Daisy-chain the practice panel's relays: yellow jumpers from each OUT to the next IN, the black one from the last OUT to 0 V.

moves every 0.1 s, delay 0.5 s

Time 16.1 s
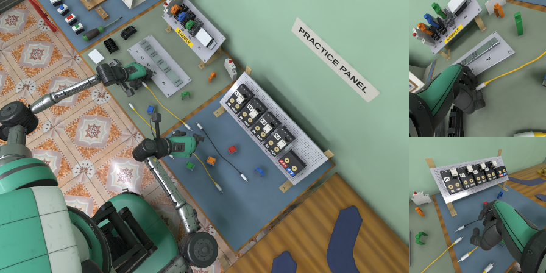C573 R480752329511582556598500481011t518528607i518566607m506544575r490540566l478539559e489727234 L428782398504600503429505430011t518471606i517434608m506457574r490460566l479461559e335735338

Lt500496501i501505500
hold
Li500505500
Li500505500
Lt500497500i500505500
Lt500497500i500505500
Lt500496500i500505500
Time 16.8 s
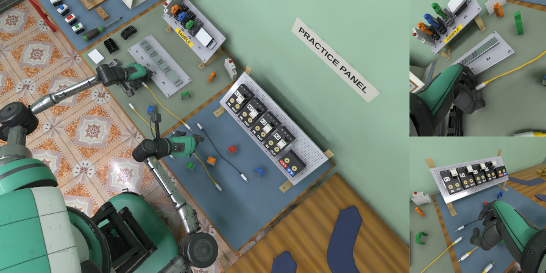C573 R480752329511582556598500481011t518528607i518566607m506544575r490540566l478539559e489727233 L428783398504600503429505430009t517471606i518437608m506457574r490460566l479461559e335735338

Li500505500
Lt500501500i500502500
Lt500499500i500502499m500500499
Lt501497499i501503498m500500497r500500497l500500497
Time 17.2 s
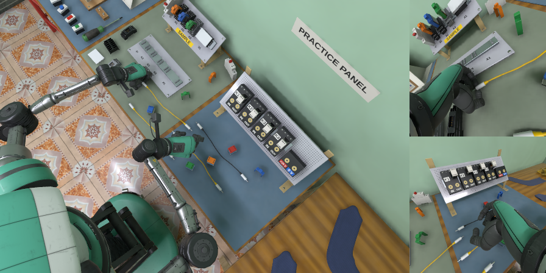C573 R480752329511582556598500481011t518528607i518566607m506544575r490540566l478539559e489727233 L428783398504600503429505430004t517468606i518442608m506457574r490460566l479461559e335735338

Lm500500497
Lt501497499i501504499m500500497r500500497
Lm500500497r500500497l501499498
hold
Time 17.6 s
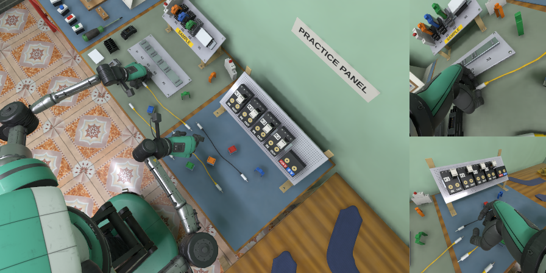C573 R480752329511582556598500481011t518528607i518566607m506544575r490540566l478539559e489727233 L428783398504600504429505430001t517467606i519445608m506457574r490460566l479461559e335735338

Lm500500497r500500497l501499498
hold
L500502499t500497499i500504498m500500497r500499497l500500498
L500500499m500500497l500500498
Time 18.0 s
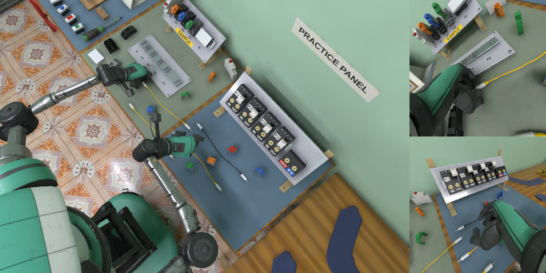C573 R480752329511582556598500481011t518528607i518566607m506544575r490540566l478539559e489727234 L428783398504600504429505430000t518465605i519445607m506457570r490460563l479461556e335735338

L500495498
L501487498m500499498r499499498l500499498
L504476496499500499500
L508467493498500498500
L511461489497501498500m500499499r500498499
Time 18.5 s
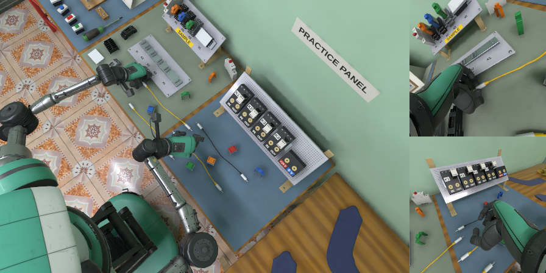C573 R480752329511582556598500481011t518528607i518566607m506544575r490540566l478539559e489727233 L428783398504600503429505430000t518465606i519445608m507457566r490459559l479459553e335735338

L514456485497501498500
L517454483495501496500
L519454481493501495500
L521456480492502495500
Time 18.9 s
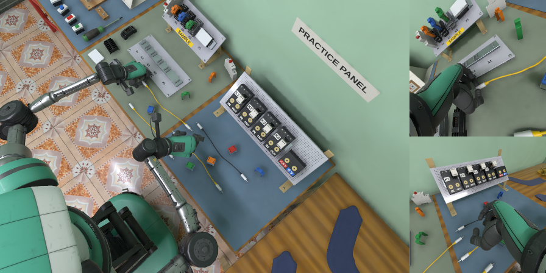C573 R480752329511582556598500481011t518528607i518566607m506544575r490540566l478539559e489727234 L430775397505600502429505430000t517465606i519445608m507456564r490458556l478458551e335733339

L522458479491502494500
L523461477491502493500
L526464475490502492500
L527467473490502492500e524498505
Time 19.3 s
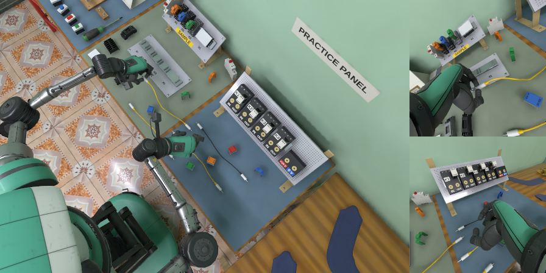C573 R480752329511582556598500481011t518528607i518566607m506544575r490540566l478539559e489727234 L436757390510599496428504431001t517465606i519445608m507455563r490457556l478458551e340731342

L527469474490502493500
L525470476491502493500
L522470479493502494500
L519469483494501495500
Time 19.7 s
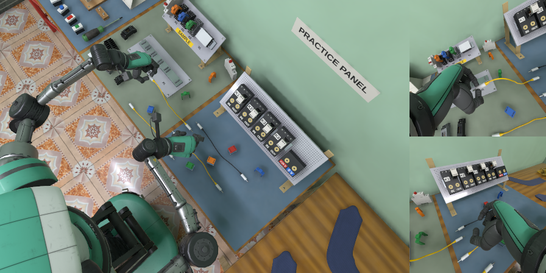C573 R480752329511582556598500481011t518528607i518566607m506544575r490540566l478539559e489727234 L446739380519597483426502432001t517465606i519445608m507455563r490457556l478458551e350731344

L517468486494501496500
L516468487495501496500
L516468487496501496500
L514470488496501497500
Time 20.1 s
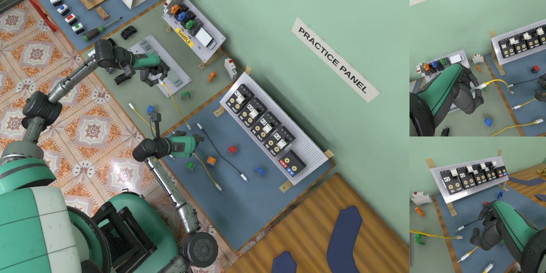C573 R480752329511582556598500481011t518528607i518566607m506544575r490540566l478539559e489727233 L458725368528591469424501435001t517465606i519445608m507455563r490457556l478458551e361730346

L513472489496501497500
L510479491497500497500
L507486494498500498500
L503492497
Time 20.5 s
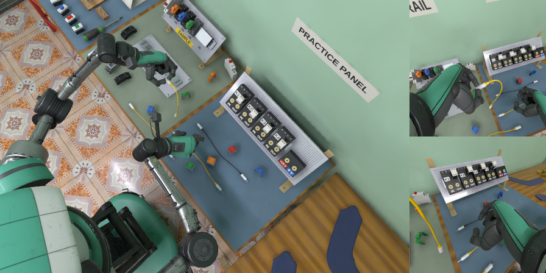C573 R480752329511582556598500481011t518528607i518566607m506544575r490540566l478539559e489727233 L466711361533586461423500436001t517465606i519445608m507455563r490457556l478458551e371726347

hold
hold
hold
hold
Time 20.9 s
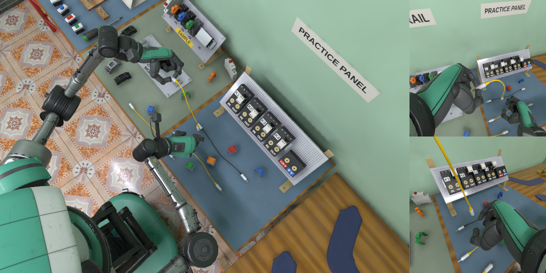C573 R480752329511582556598500481011t518528607i518566607m506544575r490540566l478539559e489727233 L471701357536583456423500437001t517465606i519445608m507455563r490457556l478458551e378722347

hold
hold
hold
hold
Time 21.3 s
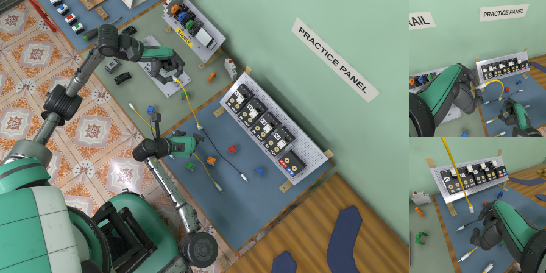C573 R480752329511582556598500481011t518528607i518566607m506544575r490540566l478539559e489727233 L472699356536582456423500437001t517465606i519445608m507455563r490457556l478458551e379721347

hold
hold
hold
hold
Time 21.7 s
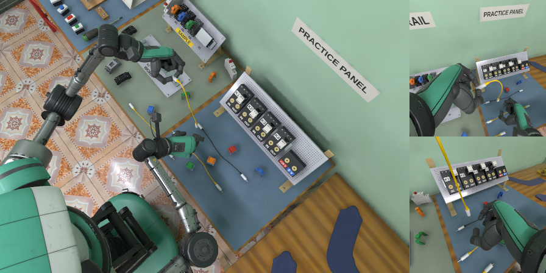C573 R480752329511582556598500481011t518528607i518566607m506544575r490540566l478539559e489727233 L472699357536582456423500437001t517465606i519445608m507455563r490457556l478458551e378721347

hold
hold
hold
hold
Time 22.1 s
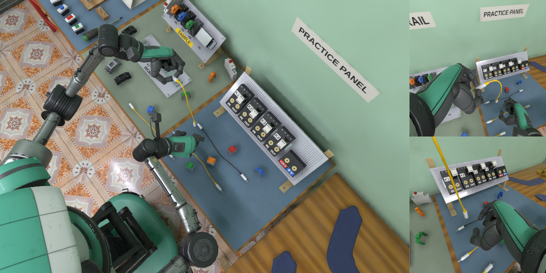C573 R480752329511582556598500481011t518528607i518566607m506544575r490540566l478539559e489727233 L472699357536582456423500437001t517465606i519445608m507455563r490457556l478458551e378721347

hold
hold
hold
hold
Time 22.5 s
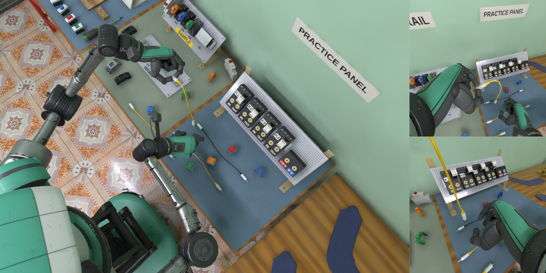C573 R480752329511582556598500481011t518528607i518566607m506544575r490540566l478539559e489727233 L472699357536582456423500437001t517465606i519445608m507455563r490457556l478458551e378721347

hold
hold
hold
hold
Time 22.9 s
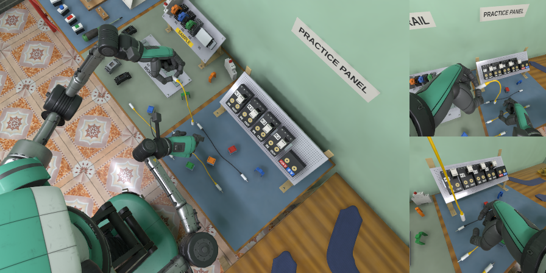C573 R480752329511582556598500481011t518528607i518566607m506544575r490540566l478539559e489727233 L472699357536582456423500437001t517465606i519445608m507455563r490457556l478458551e378721347

hold
hold
hold
hold
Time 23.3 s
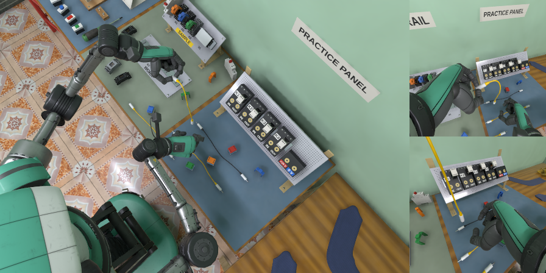C573 R480752329511582556598500481011t518528607i518566607m506544575r490540566l478539559e489727233 L472699357536582456423500437001t517465606i519445608m507455563r490457556l478458551e378721347

hold
hold
hold
R500498502
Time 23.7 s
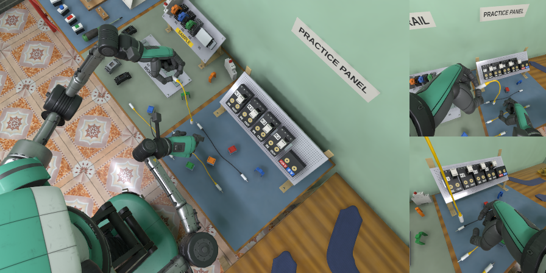C573 R480752329511582556598500481011t518528607i518566607m506544575r490540566l478539559e489727233 L472699357536582456423500437001t517465606i519445608m507455563r490457556l478458551e378721347

R500496506500500501500
R501494510500500502500
R502493512500500503500
R502494511500499503500
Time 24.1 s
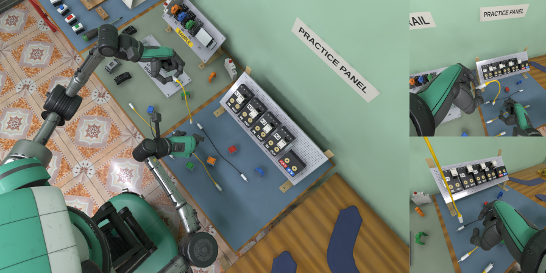C573 R480752329511582556598500481011t518528607i518566607m506544575r490540566l478539559e489727233 L472699357536582456423500437001t517465606i519445608m507455563r490457556l478458551e378721347

R501495507
R501497503
hold
hold
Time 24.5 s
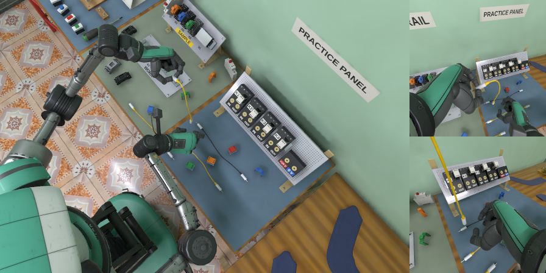C573 R480750333509582556598503481011t518528607i518566607m506544575r490540566l478539559e487726236 L472699357536582456423500437001t517465606i519445608m507455563r490457556l478458551e378721347

hold
R500501503500501501500
R501502507
R501501511501500501500
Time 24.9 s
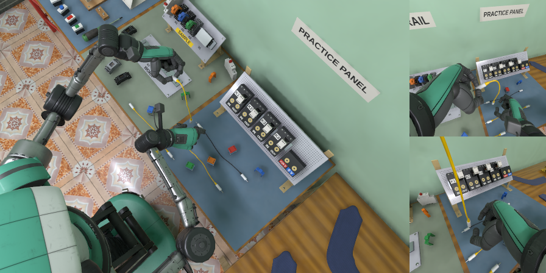C573 R480749335507582556598504482011t518528607i518566607m506544575r490540566l478539559e487725237 L472699357536582456423500437001t517465606i519445608m507455563r490457556l478458551e378721347

R502500511501500501500
R501500509
R501500507
R501499504
hold
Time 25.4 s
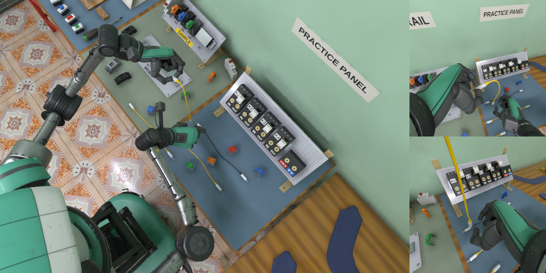C573 R481750337507582556598505481011t518528607i518566607m506544575r490540566l478539559e485725239 L472699357536582456423500437001t517465606i519445608m507455563r490457556l478458551e378721347

hold
hold
Rt500505500i500496501
hold
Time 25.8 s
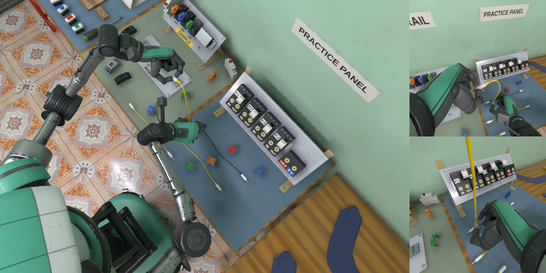C573 R481750341506582557598506481011t518528607i518566607m506544575r490540566l478539559e484725241 L472699357536582456423500437001t517465606i519445608m507455563r490457556l478458551e378721347

Ri501495500
Ri501494500
Rt500501500
Rt500502500i500495500
Rt500503500i501495500
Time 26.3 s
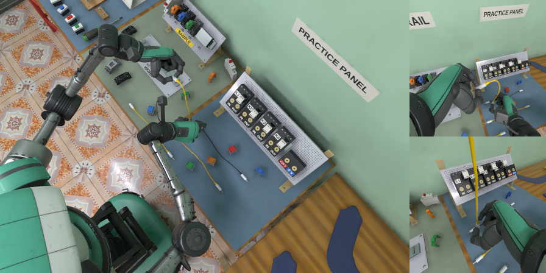C573 R481750341506582557598506481007t518532607i518563608m506544575r490540566l478539559e484725241 L472699357536582456423500437001t517465606i519445608m507455563r490457556l478458551e378721347

Rt500499499i500499499 Lt500496498
Rt500501498i500497498m500500499r500501499
Rt500503497i500497497m500500497r500500497l501500497
hold
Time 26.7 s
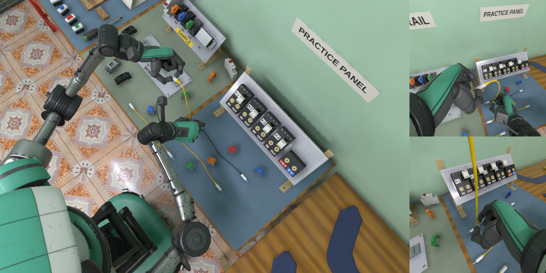C573 R481750341506582557598506481002t518534607i519557608m506544575r490540566l478539559e484725241 L472699357536582456423500437001t517465606i519445608m507455563r490457556l478458551e378721347

Rt501504499i501496499m500500497r500500497
Rm500500497r500500497l500500498
Ri501496498m500500497l500500498
Rm500500497r500500497l500501498
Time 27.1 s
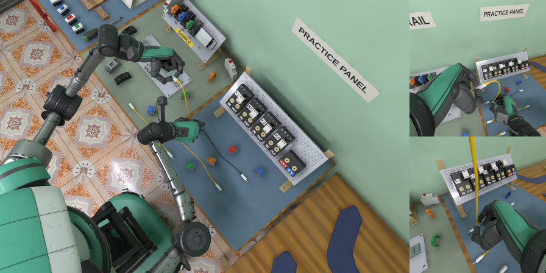C573 R481750341506582557598506481001t518534606i519556608m506544573r490540565l479539559e484725241 L472699357536582456423500437000t517465606i519445608m507455563r490457556l478458551e378721347

R501500500501500499500 L501501500499500500500
R504500500502501497500m500500497r500501498l500501498 L501503501498501500500
R509501501504502495500 L502506503496502499500
R514501502507503492500e505500496 L503510505494503499500
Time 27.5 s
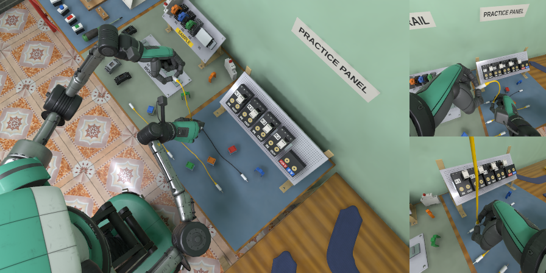C573 R481750341506582557598506481000t518534606i519556608m506544569r490540561l479539555e484725241 L472699357536582456423500437000t517465606i519445608m507455563r490457556l478458551e378721347

R517502502510504489500m500501498r500501499l500501499e505501495 L504513505493503499500
R520502502511505487500 L505515506492503499500
R520502503511504487500 L505514507492503499500
R520503503511504487500 L505515506492504500500
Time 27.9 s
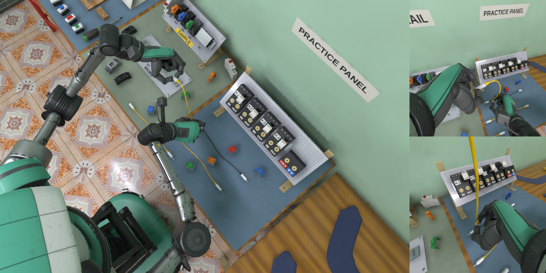C573 R483750342510580559598503479000t518534606i519556608m506544566r490540558l478541553e484725240 L472701357535581453422498438000t517465606i519445608m507455563r490457556l478458551e379722346

R520503503511504487500 L505515506492504500500
R520503502511505487500 L505515506492503499500
R520503502511505487500e497503502 L507515506492503499500
R519502503511504487500e495505503 L511515504492503499500
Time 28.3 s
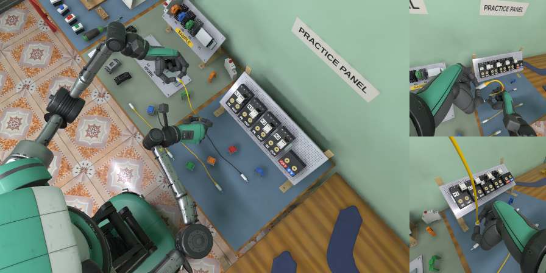C573 R492751343527567569596489473001t518534606i519556608m506545564r490541558l478541552e486726238 L474707359534574442419492442000t517465606i519445608m507455563r490457556l478458551e380725345

R519501504510504488500e492511503 L515516503493503499500
R518500505509504489500e489514504 L517517502493503499500
R518496507508503491500e488511506 L518517502493503500500
R518491510506502493500e489504508 L519516502493503500500
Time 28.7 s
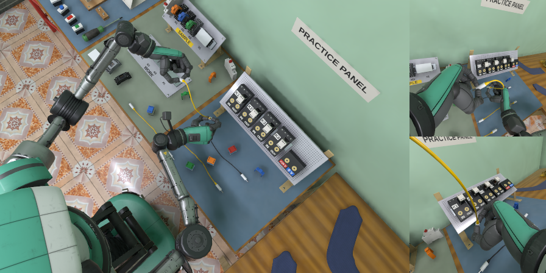C573 R502751345544548576590476463001t518534606i519556608m506545564r490541558l478541552e485728238 L477713362531566431416486448000t517465606i519445608m507455563r490457556l478458551e383727344

R517488511504502495500 L519516501493503499500
R515487512503501496500 L518517501493503499500
R513488510503501497500 L515513501494502499500
R509491507502501498500 L511509501496502499500
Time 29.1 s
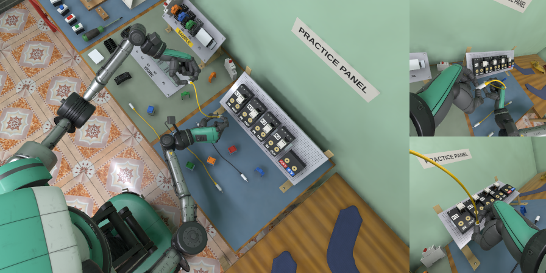C573 R511750347554529579583468455001t518534606i519556608m506545564r490541558l478541552e481733240 L484721363528557423413481454000t517465606i519445608m507455563r490457556l478458551e390726342

R504494504 L506505500498501500500
hold
hold
hold
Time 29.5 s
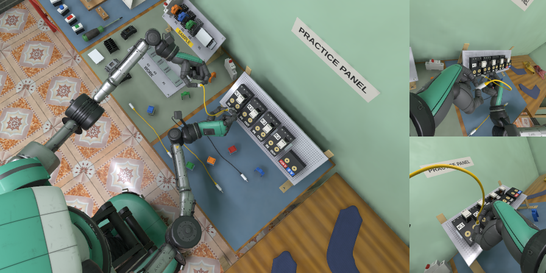C573 R518745352558522579580465451001t518534606i519556608m506545564r490541558l478541552e477731245 L491727363525548416411478461000t517465606i519445608m507455563r490457556l478458551e398722339

hold
R501501499
R502502498
R503503498500500501500
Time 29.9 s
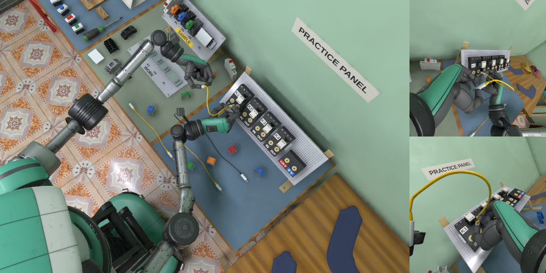C573 R519744353558521579579465451001t518534606i519556608m506545564r490541558l478541552e476730246 L493729363524547415410477462000t517465606i519445608m507455563r490457556l478458551e400720338

R504503499
R504504500
R503504502500499500500
R502503502
R501501501
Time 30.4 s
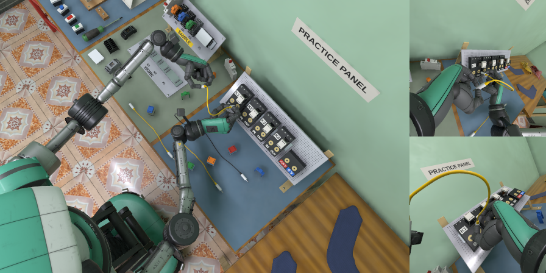C573 R520745353558521579579465451001t518534606i519556608m506545564r490541558l478541552e476731246 L493729363524547415410477462000t517465606i519445608m507455563r490457556l478458551e400720338

hold
hold
R501501501t501509496i502491495m500499502r500501501l501499501
Rt502517490i503484489
